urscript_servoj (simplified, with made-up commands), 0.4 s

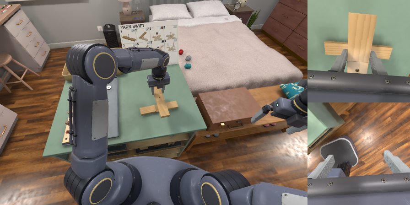R joints -15 -12 -36 106 -26 77 1, 287 -420 253, 0 0 -100, -30 -95 0, 110. L joints -26 48 -2 78 -19 63 52, 520 21 125, 0 1 -100, 31 -95 -1, 47. Torso joints 490. Base. Camera 44 4 693, 57 5 -82, 8 -100 0
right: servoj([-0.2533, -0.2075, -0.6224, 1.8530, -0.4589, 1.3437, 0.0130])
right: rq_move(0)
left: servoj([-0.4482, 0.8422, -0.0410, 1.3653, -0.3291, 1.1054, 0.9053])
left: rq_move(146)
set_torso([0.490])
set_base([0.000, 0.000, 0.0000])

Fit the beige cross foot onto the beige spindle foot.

left: servoj([-0.4374, 0.8577, -0.0308, 1.3688, -0.3381, 1.0854, 0.9175])
left: rq_move(169)
set_base([0.000, 0.000, -0.0002])
